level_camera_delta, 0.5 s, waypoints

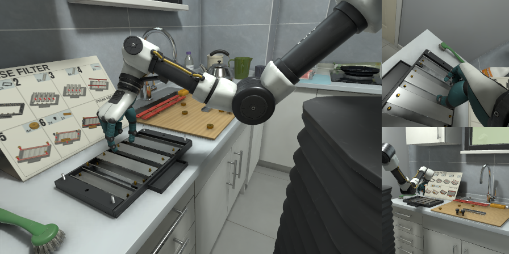R -189 276 499, -2 100 0, -53 -1 -85, 26, tips 16 18 124, 15 75 126, 6 43 69, -10 41 59, -22 40 54. Base. Camera 359, -1 43 91, 100 2 0

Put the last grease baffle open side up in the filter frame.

R501498558499573498499t500501500i500500500m500500505r500499506l500500505 B500500500
